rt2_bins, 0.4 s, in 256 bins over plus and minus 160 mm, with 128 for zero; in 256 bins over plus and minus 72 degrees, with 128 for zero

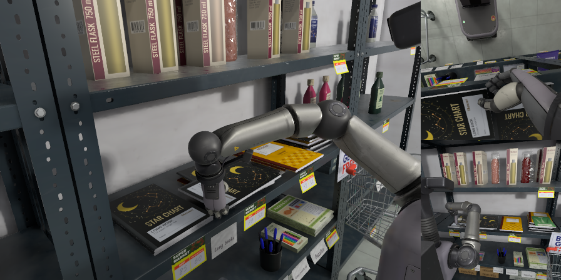R 482 33 73, 43 -73 -53, -29 45 -85, 27, tips 13 19 104, 18 60 105, 3 59 105, -10 60 102. Base. Camera 26 510 459, 68 -65 -32, -70 -71 -5

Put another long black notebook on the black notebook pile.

0 128 127 102 128 128 127 169 128 128 128 128 128 128 128 128 128 128 128 128 128 128 128
